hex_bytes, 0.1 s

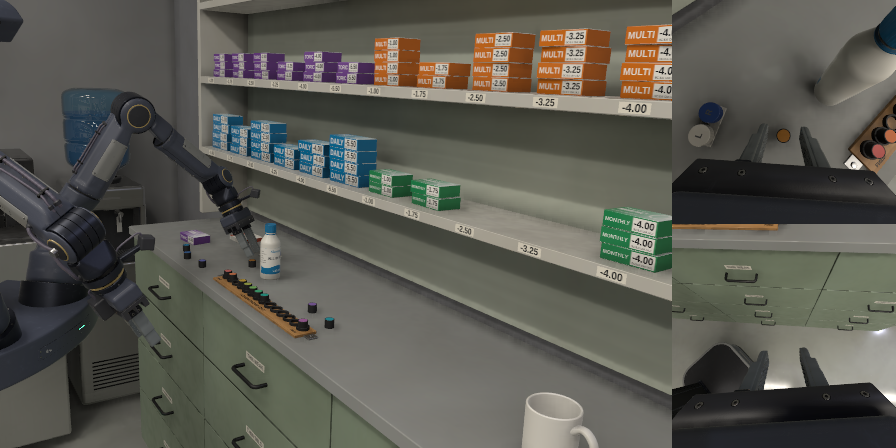R -319 452 1049, 37 87 33, 67 0 -74, 42. L -224 498 1776, 47 87 -13, -26 0 -96, 42. Camera 548, 1 23 97, 100 -4 0

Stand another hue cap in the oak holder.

8008008008008008009F47E17FF83F8008008009D3
